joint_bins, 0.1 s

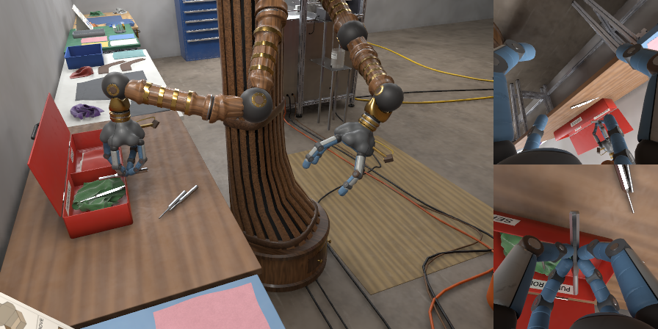R joints 68 42 73 97 -40 -102 -77, -195 -789 986, -6 -7 -100, 30 -95 5, 13, tips 0 -18 174, 15 2 174, 3 15 173, -17 -4 174. L joints -49 59 -34 27 65 -75 -169, 407 -547 990, -44 -40 -81, 70 -72 -2, 160, tips 0 89 179, 90 0 179, 0 -90 179, -90 0 179. Torso joints 529. Base. Camera 643 -1505 1599, -41 76 -51, 89 46 -3

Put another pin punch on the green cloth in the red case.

136 132 125 120 124 131 129 0 128 128 128 128 128 128 128 128 128 128 128 128 128 128 128 128 128 128 128 208 128 128 128 128 128 128 128 128 128 128 128 128 128 128 128 128
